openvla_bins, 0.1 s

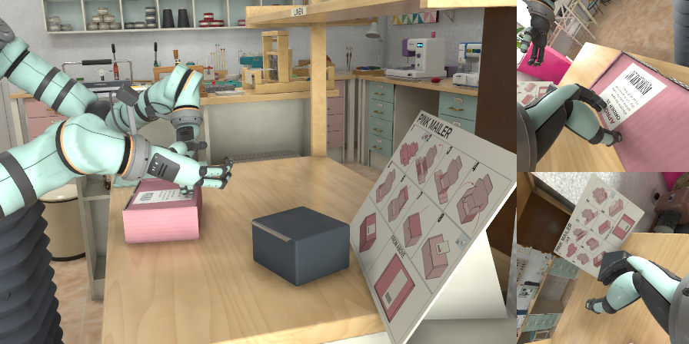R -69 -24 769, 49 -23 84, 74 61 -26, 39, tips 13 14 105, 17 66 105, 3 65 105. L -147 22 1019, 4 90 43, -12 -42 90, 48, tips 12 -7 104, 17 -67 105, 3 -70 105. Base. Camera 1142, -3 -97 -26

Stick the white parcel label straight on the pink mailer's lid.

128 128 128 128 128 128 125 128 128 128 128 128 128 128 128 128 125 129 124 128 128 127 169 128 128 128 128 128 128 128 127 129 128 128 128
